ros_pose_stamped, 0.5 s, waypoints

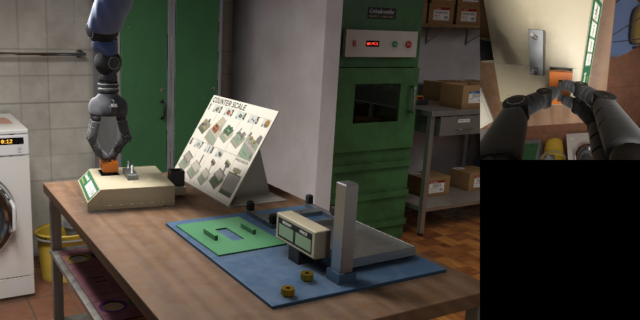R 667 233 119, -1 0 -100, -98 21 1, 2, tips 0 -13 176, 15 12 177, -15 12 177. Base. Camera 44 -1461 493, 53 82 -21, 85 -53 3
pose: {position: {x: 0.6673, y: 0.2326, z: 0.1191}, orientation: {x: 0.630, y: -0.776, z: -0.001, w: 0.003}}
gripper: {position: 0.0020}
thumb: {thumb_x: 0.0000, thumb_y: -0.0125, thumb_z: 0.1760}
index: {index_x: 0.0152, index_y: 0.0119, index_z: 0.1774}
middle: {middle_x: -0.0152, middle_y: 0.0119, middle_z: 0.1774}
base: {forward: 0.0000, left: 0.0000, turn_left: 0.000}

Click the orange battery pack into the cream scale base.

pose: {position: {x: 0.6666, y: 0.2322, z: 0.1062}, orientation: {x: 0.630, y: -0.776, z: 0.003, w: 0.007}}
gripper: {position: 0.0000}
thumb: {thumb_x: 0.0000, thumb_y: 0.0085, thumb_z: 0.1659}
index: {index_x: 0.0152, index_y: -0.0056, index_z: 0.1696}
middle: {middle_x: -0.0152, middle_y: -0.0059, middle_z: 0.1694}
base: {forward: -0.0002, left: 0.0004, turn_left: 0.000}
